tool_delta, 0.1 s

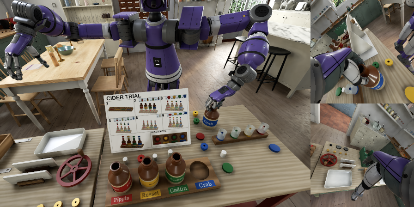R -518 233 537, 0 100 0, -36 0 -93, 96, tips 15 -12 123, 21 106 124, 4 106 125, -13 107 122. L 303 499 578, 0 100 0, 97 0 22, 38, tips 15 -20 124, 24 -73 126, 7 -73 125, -10 -40 66. Base. Camera 643, -2 62 78, 100 4 0

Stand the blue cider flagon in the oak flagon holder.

R500500500t500500500 L500500500500500500491t500497500i500507500m500506500r500500500
